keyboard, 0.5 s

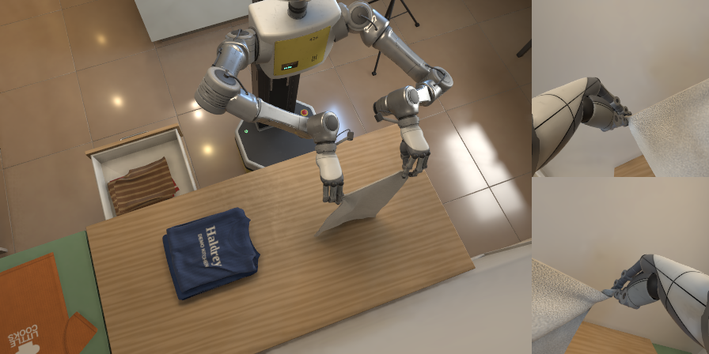R 216 1182 342, 6 82 -57, 7 -57 -82, 0, tips 20 55 131, 29 61 137, 6 48 131, -11 51 132. L 461 1181 429, 3 81 -59, -28 57 77, 0, tips 18 -46 135, 30 -54 136, 6 -54 135, -11 -51 132. Base. Camera 2459, 0 94 33, 100 0 0

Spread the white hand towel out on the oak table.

R> d9 f1 s25 k1 q1 l1 L> d8 s25 k1
